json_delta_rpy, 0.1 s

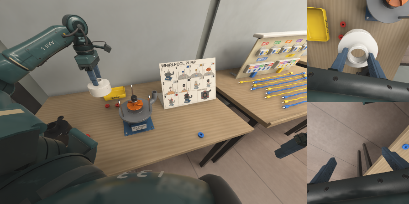R 383 -279 205, 0 0 -100, 0 100 0, 110. L 360 487 263, 0 0 -100, -81 -58 0, 47. Base. Head 29 41. Camera 103 40 506, 66 36 -66, 48 -88 0

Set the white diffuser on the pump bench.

{"left": {"position": {"x": -4.8, "y": 23.9, "z": -18.1}, "rotation": {"roll": -0.2, "pitch": -0.1, "yaw": -4.9}, "grip": 0.37}}
